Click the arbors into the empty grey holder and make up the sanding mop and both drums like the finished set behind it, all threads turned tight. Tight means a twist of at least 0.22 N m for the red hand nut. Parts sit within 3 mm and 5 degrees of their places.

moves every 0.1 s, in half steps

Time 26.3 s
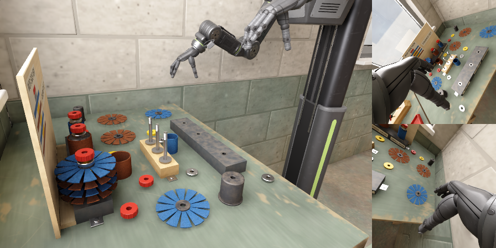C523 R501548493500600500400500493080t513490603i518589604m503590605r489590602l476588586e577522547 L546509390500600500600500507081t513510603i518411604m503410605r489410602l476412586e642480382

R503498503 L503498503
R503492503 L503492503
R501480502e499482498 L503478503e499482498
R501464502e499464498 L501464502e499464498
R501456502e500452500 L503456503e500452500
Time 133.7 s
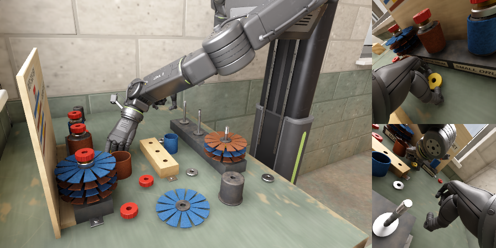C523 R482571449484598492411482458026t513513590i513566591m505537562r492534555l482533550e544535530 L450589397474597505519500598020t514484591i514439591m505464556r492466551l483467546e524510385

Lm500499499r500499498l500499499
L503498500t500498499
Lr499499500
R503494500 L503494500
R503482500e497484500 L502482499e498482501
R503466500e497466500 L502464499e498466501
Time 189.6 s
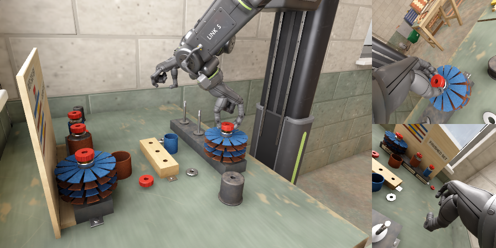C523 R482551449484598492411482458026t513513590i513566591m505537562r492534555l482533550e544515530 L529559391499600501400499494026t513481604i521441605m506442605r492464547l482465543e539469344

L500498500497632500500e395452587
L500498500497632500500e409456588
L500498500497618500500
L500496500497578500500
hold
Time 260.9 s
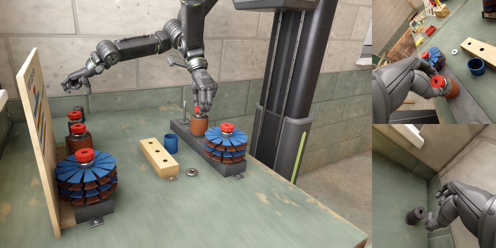C523 R400564462482598499402482493025t513513590i513566591m505536563r491533556l482533550e493508506 L513558421500600500452500588028t512482604i521441606m506441606r491464547l482465543e510463392

L503498503501390502500t501501500m500499500
L503498503500374500500t501502500i499499500m500499500e530546422
L503498500500372500500t501502500i499499500m500499500
L503500497500372500500t500504500i500497500m500497500
L502500499500372500500t500502500e541518415
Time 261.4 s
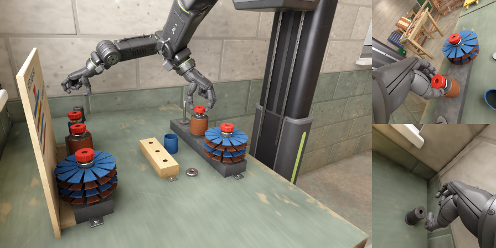C523 R400564462482598499402482493025t513513590i513566591m505536563r491533556l482533550e493508506 L513558422500600499401500511035t513485604i520437606m505438606r491464547l482465543e516471376

L502500499500370500500m500497499r500501502l500500501
L500500500501370502500r501502503l500501502e562522406
L502500499501372502500r500502506l501502505
L503500497501372502500r500500504
L503498497501372502500r500500502l500500503
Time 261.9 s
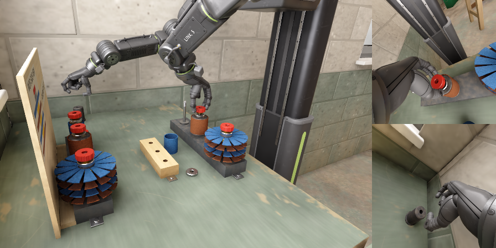C523 R400564462482598499402482493025t513513590i513566591m505536563r491533556l482533550e493508506 L513558422500600499438499422037t513486604i520436606m505436605r491466553l482467547e529475356

L502498499501374502500r500500502l500500501e563488428
L502500499501378502500r500501502l500500501
L504498502501382502500r500500502l500500501e565506450
L507498505504386502500r500500502l500500501e607560456
L507496505503384503500r500500501l500500501e643604470
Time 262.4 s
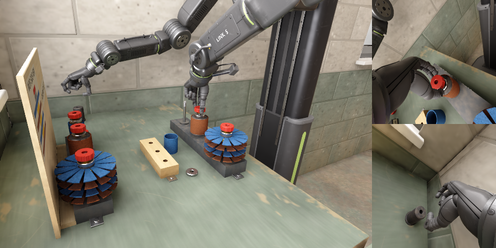C523 R400564462482598499402482493025t513513590i513566591m505536563r491533556l482533550e492508506 L513558422502600500525499403037t513486604i520436606m505436605r492466555l482467549e545476343

L506498500501378504500
L502498499498372504500t499499500l501500501
L500500497498368504500
L499498498498368504500
L499498498497368505500e573594592
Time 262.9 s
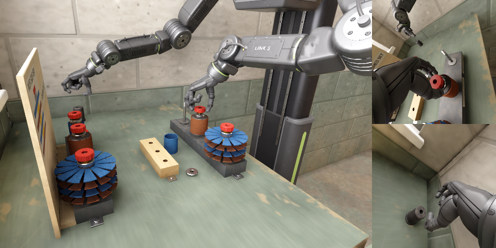C523 R400564462482598499402482493025t513513590i513566591m505536563r491533556l482533550e492508506 L513558421502600501594498467036t512485604i520436606m505436605r492466555l482467550e575502349

L500496500497386505500
L501496502498426504500
hold
hold
hold
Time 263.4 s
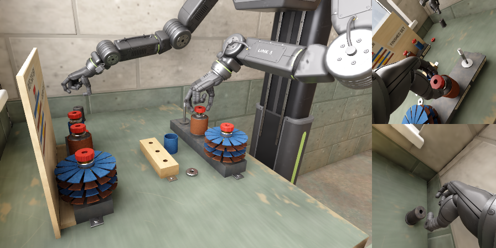C523 R400564462482598499402482493025t513513590i513566591m505536563r491533556l482533550e492508506 L513558421501600501600499509036t512485604i520436606m505436605r492466555l482467550e581512361

L503498500498500501500
hold
hold
Lt500496500i499506499m500504500
Li499507499m500505500
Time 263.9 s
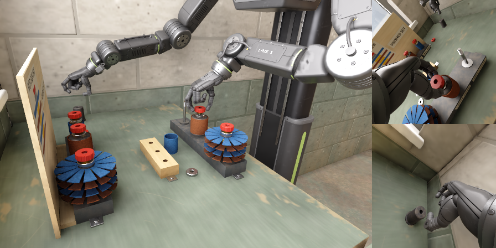C523 R400564462482598499402482493025t513513590i513566591m505536563r491533556l482533550e492508506 L513558421500600500600500509035t512484604i520437606m505437605r492466555l482467550e581512361

Lt500496500i500506500m500505500
Lt500501500i500499500m500505500
Li500499500m500505500
Lt501495499i499504499m500502499
Lt501488498i499507499m500504498r500500498l500500498
Lt501491499i500505499m500503498
L503500500500518500500t501491498i500505499m500504498r500500497
L501500502500558500500t501489498i499506499m500505499l501500498
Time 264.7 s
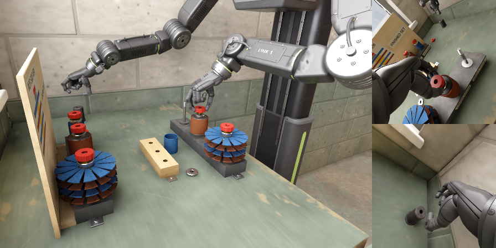C523 R400564462482598499402482493025t513513590i513566591m505536563r491533556l482533550e492508506 L513558421500600500600500507028t513482604i520441605m505441605r492466553l482467548e581512361

L501500502500598500500i499507499r500500498e460436419
L501500502500622500500t501488497m500506498r500500498l501500498
L501500502502628499500t501486497i499508498m500507498r500500498l500500498
L503500503502630499500t502484496r500500498e386390434
L503498503502628499500t502483496i499509498m500507498r500500498l500500498
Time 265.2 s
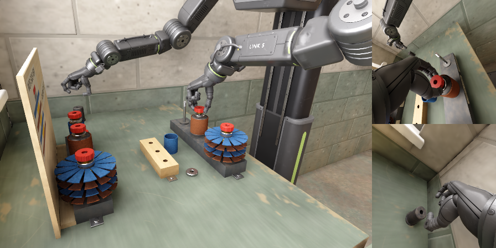C523 R400564462482598499402482493025t513513590i513566591m505536563r491533556l482533550e492508506 L513558422500600499569499428027t512482604i519442605m505442605r492467550l482467545e567494344

L503498503502624499500r500500498
L500498500500618497500t503482496r500499498l500499499e348380516
L499498498499618498500
L500498500500620500500
L503498503503626497500
